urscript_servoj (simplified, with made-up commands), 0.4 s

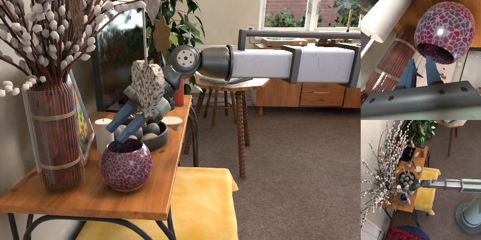R joints -10 92 120 120 23 -47 -75, 920 214 127, 65 41 -65, -76 38 -53, 24. Camera 723 825 377, 9 -94 -34, -100 -9 -1
servoj([-0.1706, 1.6080, 0.120, 0.120, 0.4077, -0.8196, -1.3039])
rq_move(189)

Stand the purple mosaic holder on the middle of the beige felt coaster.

servoj([-0.1586, 1.5724, 0.126, 0.126, 0.4318, -0.7914, -1.3361])
